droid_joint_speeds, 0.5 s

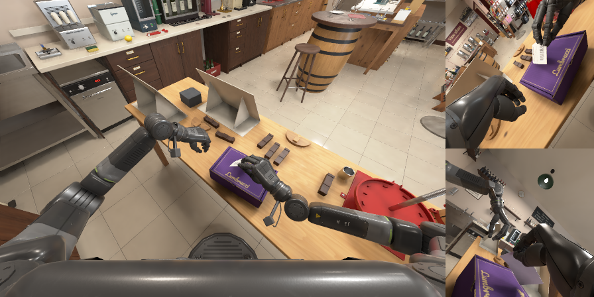R joints 23 58 -74 121 -94 -34 134, 369 -76 973, 65 57 -50, 38 33 87, 0, tips 16 42 125, 22 53 127, 5 53 124, -12 52 121, -28 49 109. L joints 39 35 -42 105 63 -68 -20, 458 87 959, 10 -6 -99, -41 91 -10, 5, tips 15 -37 125, 21 -57 126, 4 -56 125, -13 -58 122, -28 -59 109. Torso joints 378. Base. Head 0 52. Camera 67 0 1464, 62 0 -78, 0 -100 0

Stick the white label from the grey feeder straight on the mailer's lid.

[-0.03, -0.02, -0.11, -0.19, -0.33, -0.11, 0.29, 1.00, 0.000, 0.000, 0.000, 0.000, 0.000, 0.000, 0.000, 0.000, 0.000, 0.000, 0.000, 0.000, 0.000, 0.000, 0.000, 0.51, -0.49, -0.22, -0.90, 0.36, -0.38, -0.77, 0.95, 0.000, 0.000, 0.000, 0.000, 0.000, 0.000, 0.000, 0.000, 0.000, 0.000, 0.000, 0.000, 0.000, 0.000, 0.000, 0.000, 0.000, 0.000, 0.000, 0.00, 0.00]
